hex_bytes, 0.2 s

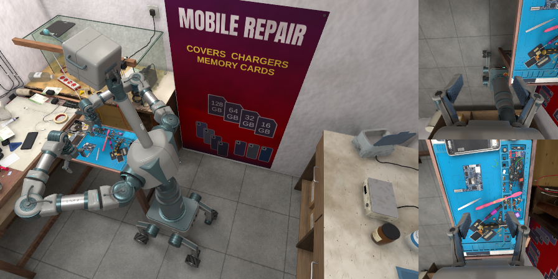R -710 1175 1018, -13 99 4, 32 0 95, 71. L -693 1101 715, 0 100 0, 36 0 93, 96. Base. Camera 2044, 1 78 63, 100 -1 0

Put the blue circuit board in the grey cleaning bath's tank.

98871396B7F88577F142A8007FC801800800800000800800800
